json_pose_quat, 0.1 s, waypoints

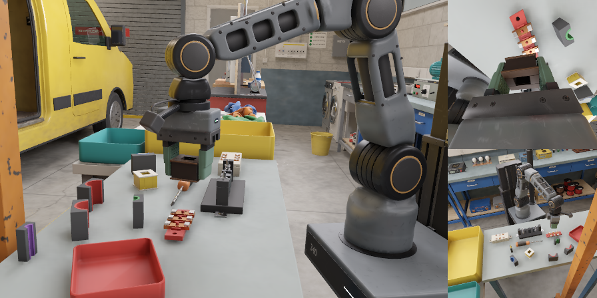R 476 65 111, -1 0 -100, 89 -46 -1, 49. Base. Camera 535 723 298, -17 -96 -22, -98 17 4
{"arm": {"position": [0.476, 0.065, 0.111], "rotation": [0.001, -0.853, -0.521, 0.005], "gripper": 0.049}, "base": [0.000, 0.000, 0.000]}

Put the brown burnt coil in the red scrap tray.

{"arm": {"position": [0.531, 0.147, 0.111], "rotation": [0.000, -0.885, -0.465, 0.003], "gripper": 0.041}}
